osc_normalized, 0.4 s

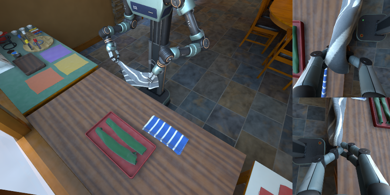R 351 -105 968, 18 61 -77, 97 0 23, 0, tips 0 -3 143, 12 6 146, -12 3 146. L 371 268 993, 15 -31 -94, -99 0 -16, 0, tips 0 5 143, 12 -7 145, -12 -8 145. Base. Camera 983 690 1724, -49 -38 -78, -61 79 0

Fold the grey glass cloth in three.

[0.139, 0.000, -0.062, 0.000, -0.043, -0.002, 1.00, 0.000, 0.000, 0.000, 0.000, 0.000, 0.000, 0.000, 0.000, 0.000, 0.228, -0.005, -0.037, -0.004, -0.052, -0.002, 0.99, 0.000, 0.000, 0.000, 0.000, 0.000, 0.000, 0.000, 0.000, 0.000, 0.000, 0.000, 0.000]
